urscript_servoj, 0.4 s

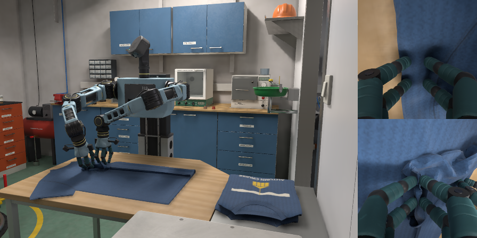R joints 78 19 -98 62 -77 93 27, 468 -117 36, -43 0 -90, -87 -26 41, 1, tips 18 -8 131, 19 9 132, -19 9 132, -19 -7 132. L joints 87 -8 -113 87 -92 67 96, 342 -110 18, 1 0 -100, 100 0 1, 16, tips 18 16 131, 19 -16 131, -19 -16 131, -19 16 131. Torso joints 713. Base. Camera 1672 752 493, -94 -31 -16, -32 95 0
servoj([1.3638, 0.3342, -1.7155, 1.0801, -1.3467, 1.6146, 0.4713]) # right
rq_move(253) # right
set_thumb([0.018, -0.008, 0.131]) # right
set_index([0.019, 0.009, 0.132]) # right
set_middle([-0.019, 0.009, 0.132]) # right
set_ring([-0.019, -0.007, 0.132]) # right
servoj([1.5241, -0.1435, -1.9747, 1.5100, -1.6072, 1.1733, 1.6755]) # left
rq_move(219) # left
set_thumb([0.018, 0.016, 0.131]) # left
set_index([0.019, -0.016, 0.131]) # left
set_middle([-0.019, -0.016, 0.131]) # left
set_ring([-0.019, 0.016, 0.131]) # left
set_torso([0.713])
set_base([0.000, 0.000, 0.0000])

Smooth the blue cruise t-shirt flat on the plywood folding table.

servoj([1.3683, 0.3135, -1.7125, 1.0375, -1.3550, 1.6165, 0.4109]) # right
rq_move(255) # right
set_thumb([0.018, -0.003, 0.130]) # right
set_index([0.019, 0.003, 0.130]) # right
set_middle([-0.019, 0.002, 0.129]) # right
set_ring([-0.019, -0.001, 0.129]) # right
servoj([1.5169, -0.1449, -1.9783, 1.5011, -1.6055, 1.1710, 1.6677]) # left
rq_move(214) # left
set_thumb([0.019, 0.018, 0.132]) # left
set_index([0.019, -0.016, 0.130]) # left
set_ring([-0.019, 0.018, 0.132]) # left
